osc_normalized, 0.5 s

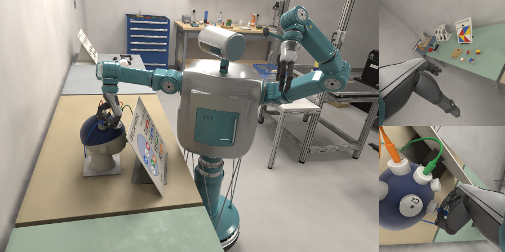R 418 -451 249, 29 -56 -78, 12 83 -55, 1, tips 16 35 107, 19 57 109, 7 45 63. L 430 195 511, -1 0 -100, -100 0 1, 96, tips 15 12 123, 21 -106 124, 4 -106 125. Base. Camera 1408 0 793, -89 -9 -45, -14 99 8

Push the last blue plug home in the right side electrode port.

[0.008, 0.006, 0.002, 0.003, 0.001, -0.004, 1.00, 0.009, -0.001, -0.005, 0.000, 0.000, 0.000, 0.000, 0.000, 0.000, 0.000, 0.000, 0.000, 0.000, 0.000, 0.000, -1.00, 0.000, 0.000, 0.000, 0.000, 0.000, 0.000, 0.000, 0.000, 0.000, 0.000, 0.000, 0.000]
